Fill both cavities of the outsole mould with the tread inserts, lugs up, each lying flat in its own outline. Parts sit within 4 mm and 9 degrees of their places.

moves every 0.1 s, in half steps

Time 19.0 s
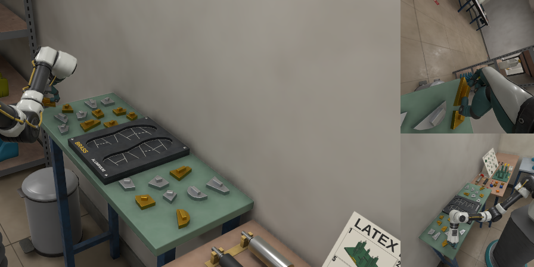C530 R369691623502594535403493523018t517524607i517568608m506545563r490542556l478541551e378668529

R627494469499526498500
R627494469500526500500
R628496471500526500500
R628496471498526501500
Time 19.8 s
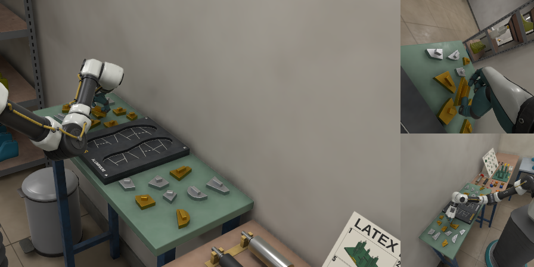C530 R420691612514594531417494555018t517524607i517568608m506545563r490542556l478541551e415666511

R630494470500526500500
R627496469500524500500
R627496469500524500500
R616494470499524498500
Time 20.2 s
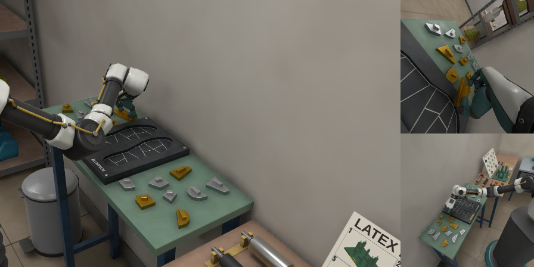C530 R443691606518594528426494567018t517524607i517568608m506545563r490542556l478541551e429658504

R605494474501522497500
R576498481502516499500
R548504487500510500500
R521506493
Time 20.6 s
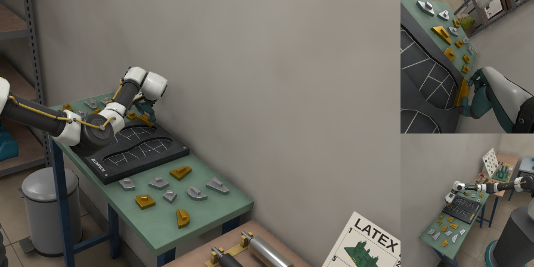C530 R464692602522594526436494577018t517524607i517568608m506545563r490542556l478541551e434653502

R504508495
R496506497
hold
hold
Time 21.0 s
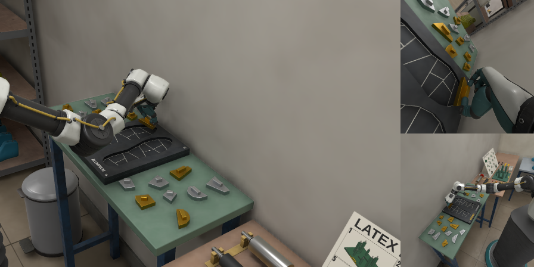C530 R465694602522594525437494577018t517524607i517568608m506545563r490542556l478541551e434653502

hold
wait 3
R499504498498500501500
R500514500
R500516500498498501500
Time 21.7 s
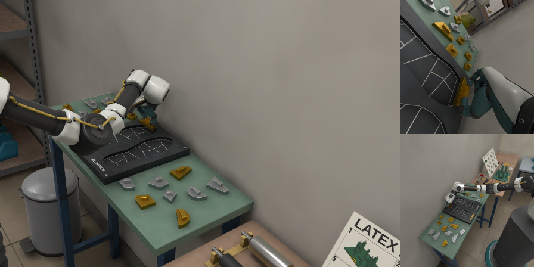C530 R465696602522595524437495577018t517524607i517568608m506545563r490542556l478541551e433654503

R499508498
R496506497
R496508497
R499508498
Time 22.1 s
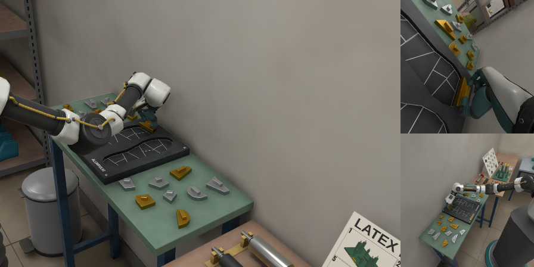C530 R465698602521595524436495577018t517524607i517568608m506545563r490542556l478541551e432654504

R502504499
R501500502
R500498500
R500496500
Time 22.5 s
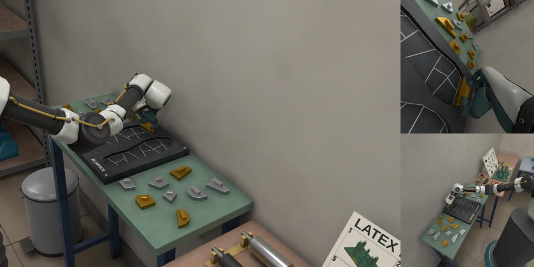C530 R466700603521595524436495577018t517524607i517568608m506545563r490542556l478541551e431654506

R499498498
hold
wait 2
Rt500505498i501495498
R499496498t500500501i500499500
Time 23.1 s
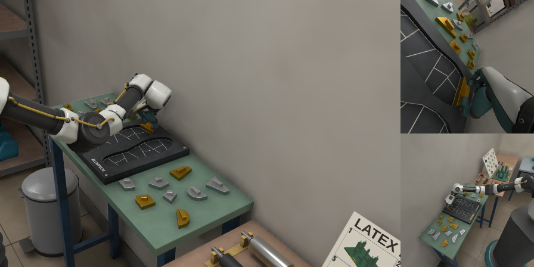C530 R466700603521595525436495576018t518524607i517568608m506545563r490542556l478541551e431654506

R499494498t500498500i500502500
R499490498t499495501i499504500
R498484496t497494499i499507499m500499503r500499502l500499501
R495478496t499497499m500499506r500497503l501498505
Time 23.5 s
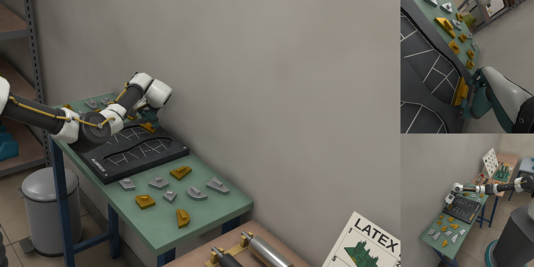C530 R466699603521595524436495577025t517519608i516573608m506545563r490542556l478541551e432654506

R485476501498504501500i500503500r500499506l500499504
R466476509497508504500m500500506r500499504l500499503
R439480522497516506500t500501500i500499500m500500505r500500503l500500502
R415488533495522507500m500499505r500500502
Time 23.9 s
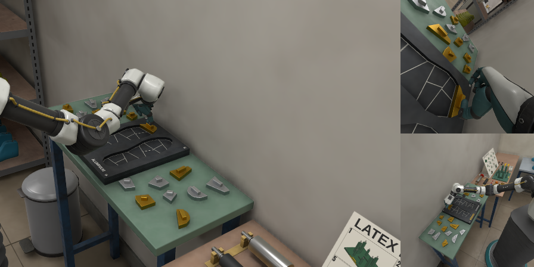C530 R459695605520596521442494581026t516518607i516575608m506544572r490540562l478539556e431655506

R393492543494528510500r500500502l501500502
R383494548494530510500r500500502
R379494550495532512500r500500502l500500502
R379496550497532511500r500500502l500500502
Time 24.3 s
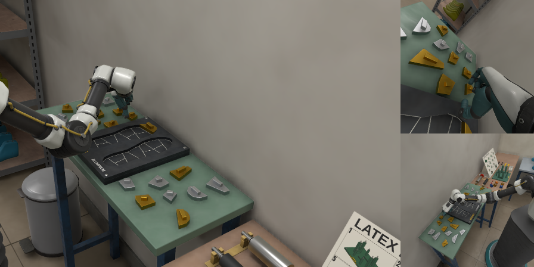C530 R436695615516598513460494592025t516519607i516575607m506543574r490540565l478539558e416664512

R378498549497532511500
R378496549497532511500
R379496546498532513500
R378496549498532513500
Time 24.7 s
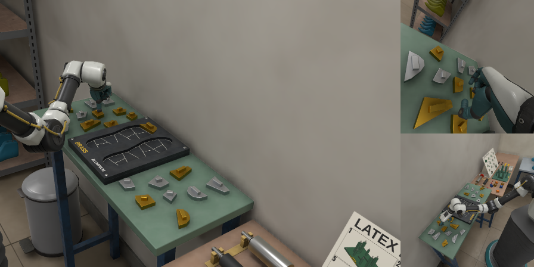C530 R412695625510599509482493598025t516519607i516575607m506543574r490540566l478539559e395669522

R378498549500532512500
R380498548500532512500
R389504543501530511500
R402510538501526511500
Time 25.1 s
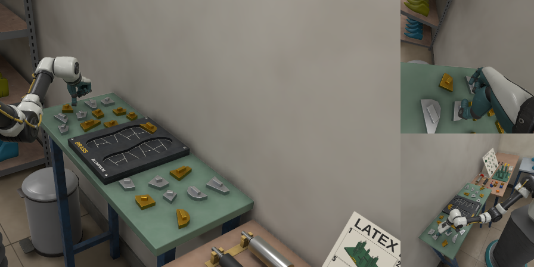C530 R389696634504600507503493600025t516519607i516575607m506543574r490540566l478539559e375667530

R426518527502520508500
R449518519502514504500
R474516507501506502500
R491510500
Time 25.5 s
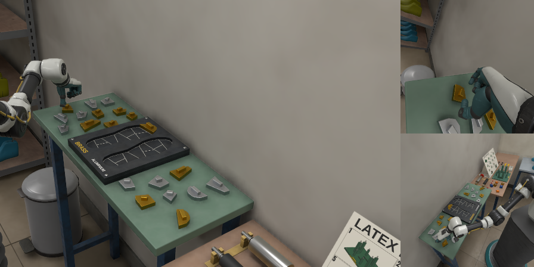C530 R380700638501600507512493599025t516519607i516575607m506543574r490540566l478539559e367664532

R499506498
hold
hold
R498496496
hold
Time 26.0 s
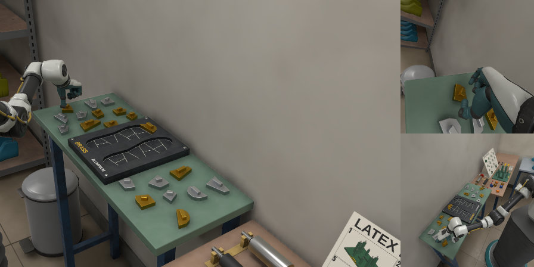C530 R381701638501600507512493599025t516519607i516575607m506543574r490540566l478539559e367664532

hold
hold
R497502499t501504500i501495500
R496510500
R496516500i500495500
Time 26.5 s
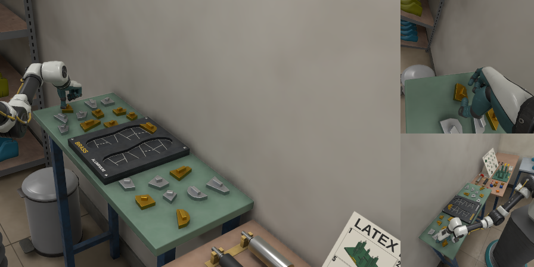C530 R380703638501600507512493599020t517522607i517570607m506543574r490540566l478539559e367664532

R497518499t500502500i500495500
R499512498i501495500
Rt500503500i501495500
R498498496t500504500i500495500
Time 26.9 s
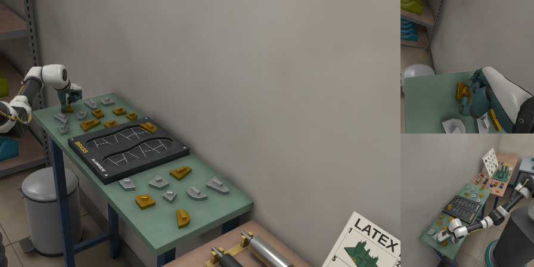C530 R380705638501600507512493599014t517525607i518564608m506543574r490540566l478539559e367665532

Rt500504500i500495500
Rt500504500i500495500
Rt501504500i501495500
Rt500502500i500499500
Rt500501498i500497498
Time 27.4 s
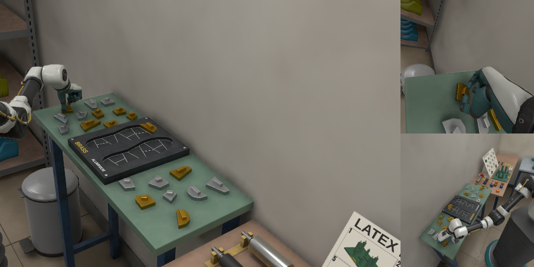C530 R380705638501600507512493599008t517529607i518560608m506543574r490540566l478539559e367665532

Rt500505497i501494497m500500497r500500497l501500498
R497492499t501507496i502492495
R499480498m500500497r500500497l501500497
R499466498t501508497i502490496m500500497r500500497
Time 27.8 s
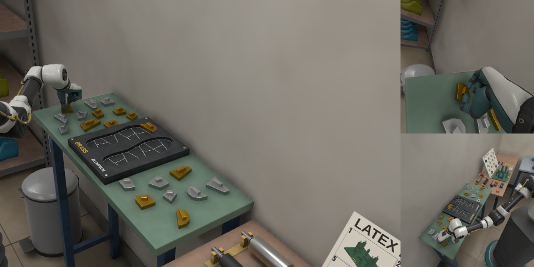C530 R380705638501600507512493599007t518530607i519560608m506543571r490540563l479539557e367665532

R499452498m500500497r500500497l500500498
R504448495t500507496m500500497r500500497l500500498
R518456488500498500500
R543470474500496500500m500500497r500501497l500501498
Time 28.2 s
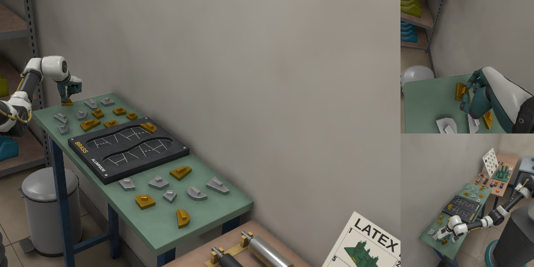C530 R382696637501600507511493599006t518531607i519560609m506543567r490540560l479539554e368664532

R572484461500492500500
R596490450500488500500m500500497l500501498
R614494442498484501500m500501498r499501498l500501498
R618494437498484501500
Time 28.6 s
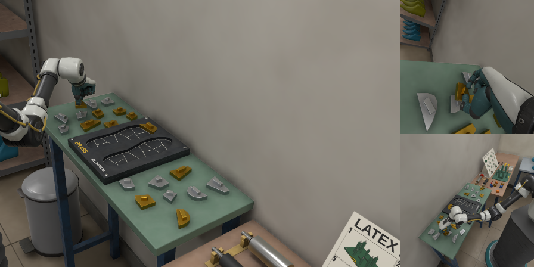C530 R399695629500600507504493600006t518531607i519560609m506544564r490541557l478541552e382669526

R622492435498484501500
R620490436500484500500m500501499r500502499l500501499
R620484436500484500500
R622482435500484500500
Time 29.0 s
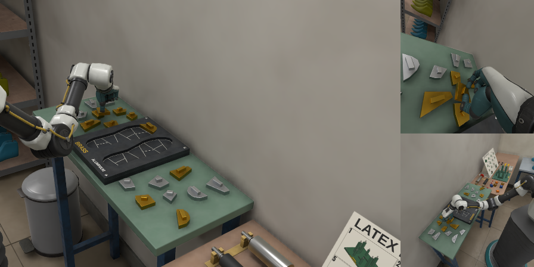C530 R420694618500600507494493600007t518531607i519560609m506545563r490542556l478542551e406669516

R622482435498484501500
R615490439498486501500
R606498444498486501500
R585506456500488500500
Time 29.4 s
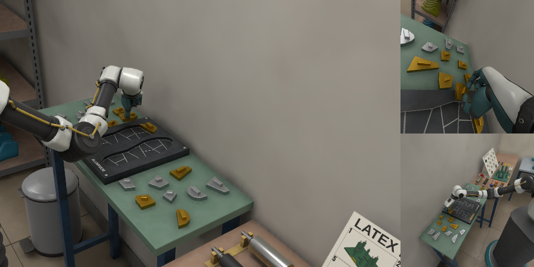C530 R447693604499600505483495598007t518531607i519560609m506545563r490543556l478542551e426661505

R560510467500492500500
R531512481
R513510491500498500500
R500508496
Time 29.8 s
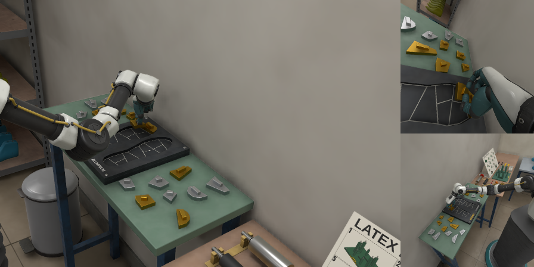C530 R455696600498600505479494598007t518531607i519560609m506545563r490543556l478542551e431657501

hold
R496500497
hold
hold
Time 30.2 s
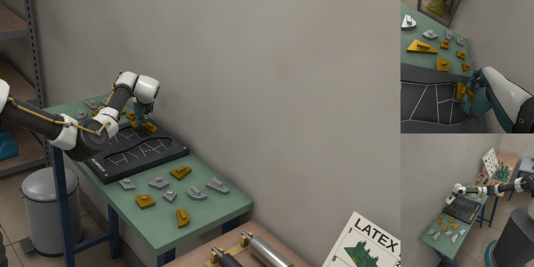C530 R455697600498600505478494597007t518531607i519560609m506545563r490543556l478542551e431657501

hold
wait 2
R502496499500504500500
R504498500500506500500
R503500501
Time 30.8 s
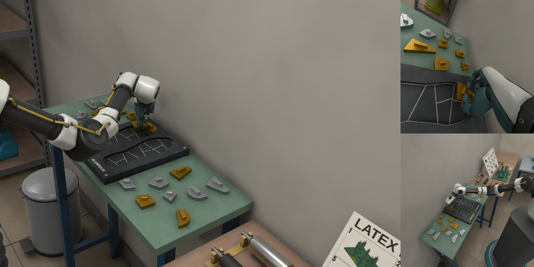C530 R456697600498600505481494598007t518531607i519560609m506545563r490543556l478542551e431657502

R500504500
R497506499500500500500
R496508497
R497508499
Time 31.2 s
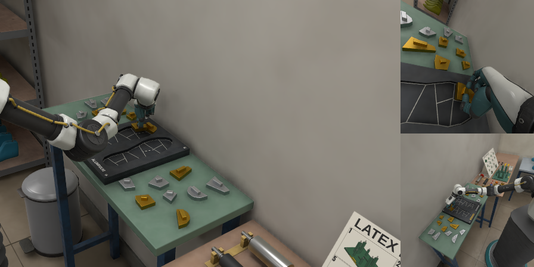C530 R456699601498600505481494598007t518531607i519560609m506545563r490543556l478542551e430658502

R498506501
R498502501
R496498502500500500500
R497498499
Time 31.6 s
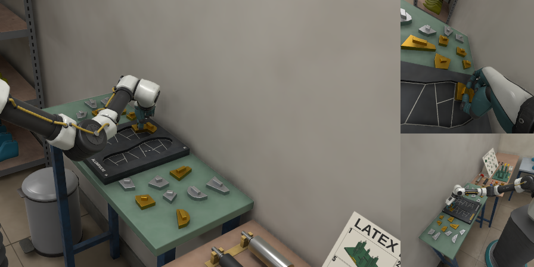C530 R456701601498600505481495598007t518531607i519560609m506545563r490543556l478542551e429659503

R497498499
hold
hold
Rt501505498i501492496
R497494499t500502499i500497499
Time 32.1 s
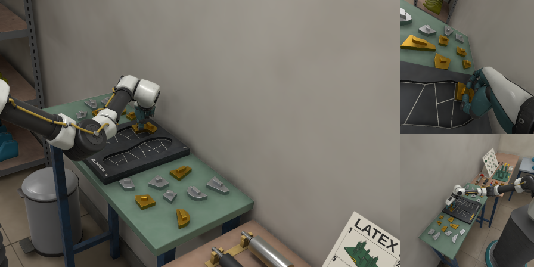C530 R456701601498600505481494598007t518531607i519560609m506545563r490543556l478542551e429659503

R497492499t500499500i500501500
R498490496t500496501i500503500
R498482496t500494501i500505500
R497476495t499491499i499510499m500499505r500498504l500498503
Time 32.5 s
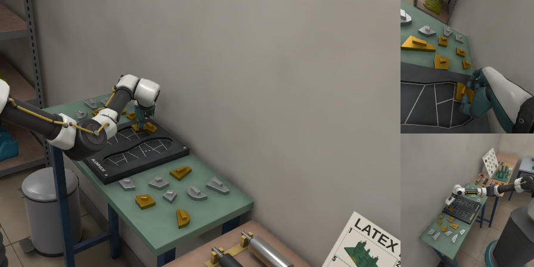C530 R456700601498600505481494598011t518528608i519562609m506545563r490543556l478542551e430658503

R490474499501506497500t499496498i498508499m500499506r500499503l500499503
R482478501501512493500t499500498i498504499m500500506r500498506l501498506
R465484508502522487500m500500506r500499504l501499503
R452488513502532483500m500499505l501498503
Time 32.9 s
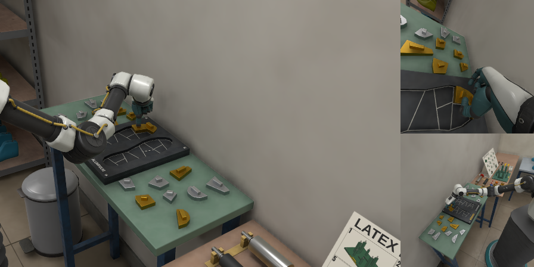C530 R454696602503600506489495599019t517523606i517571608m506544570r490540562l478540556e429660501

R439492518502540478500m500499504r500500502l501499503
R434494520500546475500r500500502
R431496524497548474500r500500502
R431496524495548475500r500500502l500500501
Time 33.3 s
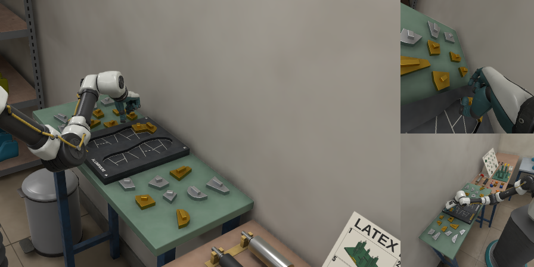C530 R443695606519598503517494598018t517524606i517571608m506543574r490540564l479539559e411672506

R436504521494546476500r500500502
R443512517493540479500
R457518512493530483500
R470518507496518489500
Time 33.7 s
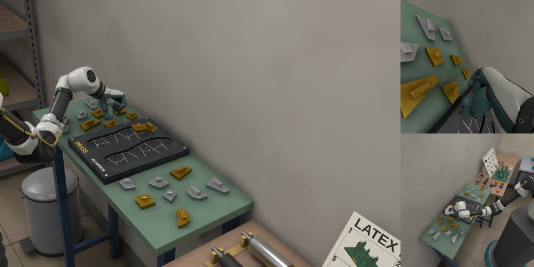C530 R432697609531595492543494590018t517524606i517571608m506543574r490540566l479539559e390675517

R485516501499508494500
R495510498
R499504498
R499502498
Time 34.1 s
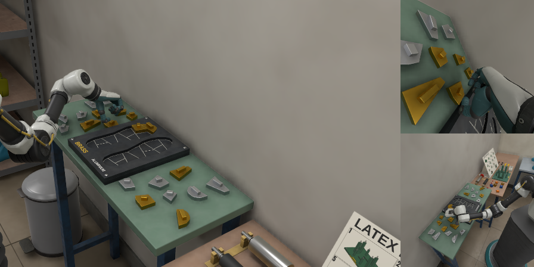C530 R430700610533594490546493589018t517524606i517571608m506543574r490540566l479539559e387675517

hold
hold
hold
R497504499t500505500i500495500
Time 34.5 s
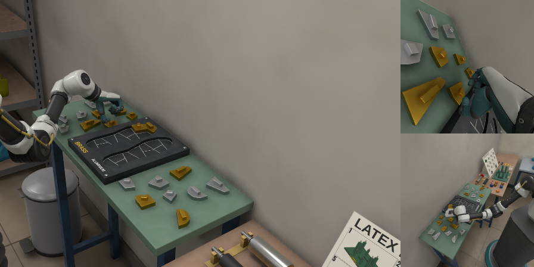C530 R430701610533594490546493589018t517524606i517570608m506543574r490540566l479539559e387675517

R497512499
R497518499t501504500i501495500
R497516499i501495500
R497512499i501495500
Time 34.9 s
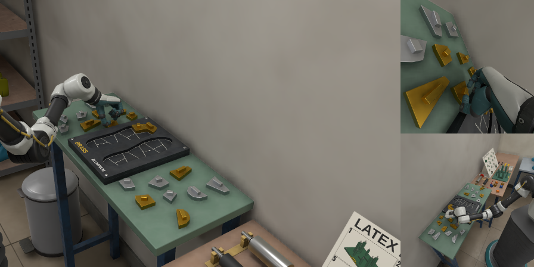C530 R430705610533594490546493589010t518529606i518563608m506543574r490540566l479539559e386676517

Rt500502500i500495500
Rt500503500i500495500
Rt500500499i500498499
Rt500504498i501495497m500500498r500500498l500501499
Rt501508496i502492495m500500497r500500497l501500497
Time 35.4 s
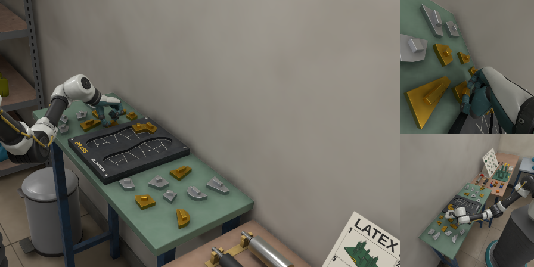C530 R430705610533594490546493589007t518529606i518560608m506543574r490540565l479539559e386676517

R499496498t501510496i502491495m500500497r500500497l501500497
Rt501510496i502489495m500500497r500500497l501501497
R499494498m500500497r500500497l501500497
R498484496m500500497r500500497l500500498
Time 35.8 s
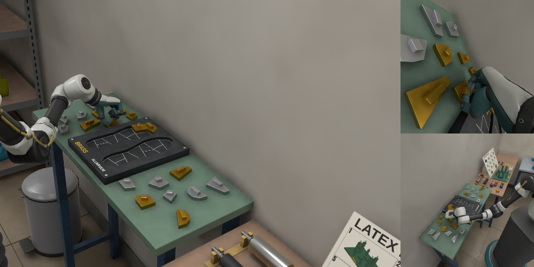C530 R430705610533594490546493589006t518531607i519561608m506543569r490540561l479540555e386676517

R498470496i502488494m500500497r500500497l500500498
R499450498
R499440498500500500500m500500497r500501497l500501498
R503440496500494500500
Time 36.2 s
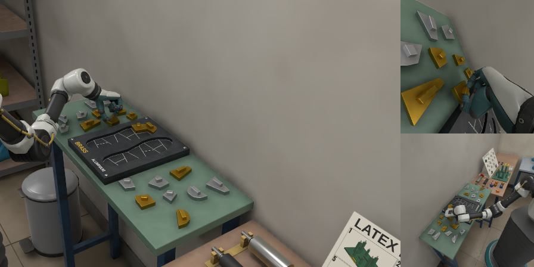C530 R431700610533594490546493589006t518531607i520560609m506543567r490540559l479540553e387675518

R507454492500484500500
R519470485500470500500m500501498r499501499l500501499
R530482479498458501500
R541488475500446500500
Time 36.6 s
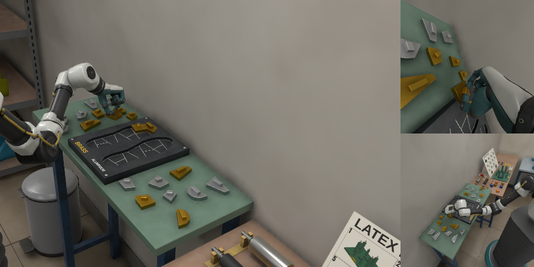C530 R434692608534594496529494595007t518531607i520560609m506544563r490542557l478541551e394675514

R544492471500438500500t501510494m500501499r500502499l500501499
R543494470500436500500
R541492471501436502500
R541494471501436502500
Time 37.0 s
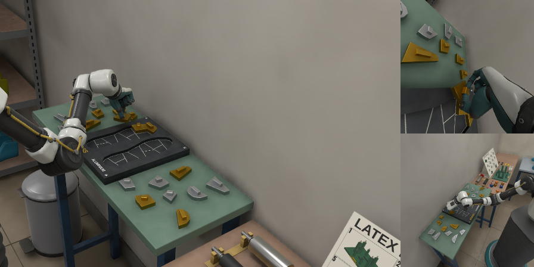C530 R442692604534594508492494600007t519531607i520560609m506545563r490543556l478542550e416672501

R541494471499434503500
R543496470498436501500
R544494471499436503500
R544496471499436503500
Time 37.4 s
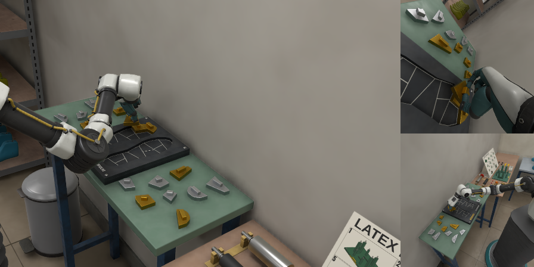C530 R450692599527594521451495587007t519531607i520560609m506545563r490543556l478542550e434658492

R544494471501436502500
R539500472500442500500
R534504475500448500500
R524508482500460500500
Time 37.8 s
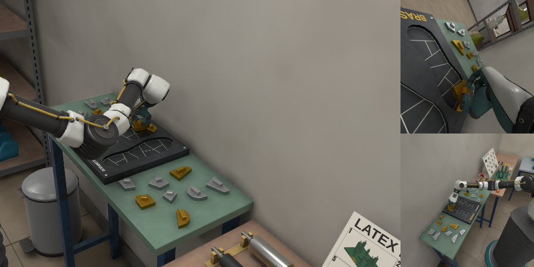C530 R458692594516594530420495560007t519531607i520560609m506545563r490543556l478542550e439650496

R514510488501472502500
R503512494
R499510494
R497504495499500498500
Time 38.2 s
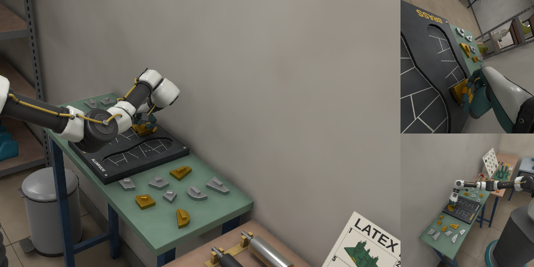C530 R461696592510594533411494545007t519531607i520560609m506545563r490543556l478542550e438649500

R498500496
hold
hold
hold
hold
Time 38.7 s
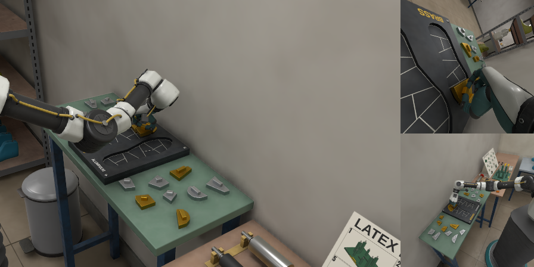C530 R461697592511594532411494545007t519531607i520560609m506545563r490543556l478542550e437649501

hold
R496498500492500493500
R495500503486502487500
R493502504488502491500
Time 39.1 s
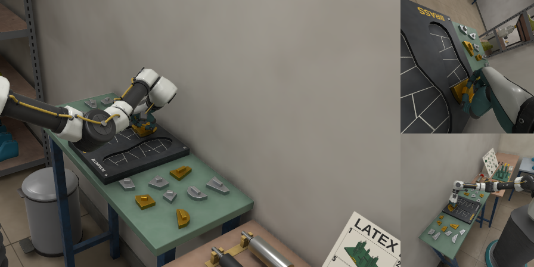C530 R461697593516595527411502546007t519531607i520560609m506545563r490543556l478542550e436650503

R496504502
R497502499
R496500500
R496498500506500503500
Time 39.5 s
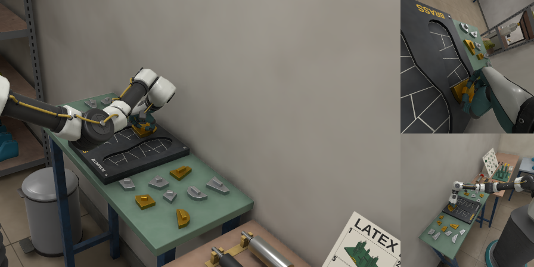C530 R461699593516595526411502546007t519531607i520560609m506545563r490543556l478542550e434651505

R498500496510500506500
R502502495511500508500
R503504496508500507500
R504500498
